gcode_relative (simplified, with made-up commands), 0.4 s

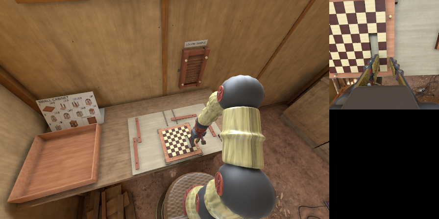R 415 -122 70, 0 0 -100, 8 -100 0, 34. Base. Camera 52 177 970, 62 -11 -77, -18 -98 0

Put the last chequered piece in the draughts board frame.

G91 G1 X-1.9 Y-69.7 Z8.2 A-0.1 B0.0 C0.5 S38.7
